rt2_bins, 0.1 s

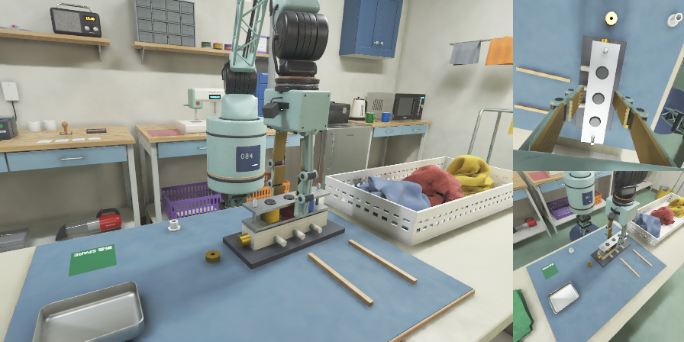R 758 -224 112, -1 1 -100, -100 -9 1, 71. Base. Camera 1240 -587 354, -83 47 -29, 49 87 3

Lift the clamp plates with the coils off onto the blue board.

0 128 128 123 128 128 128 153 128 128 128
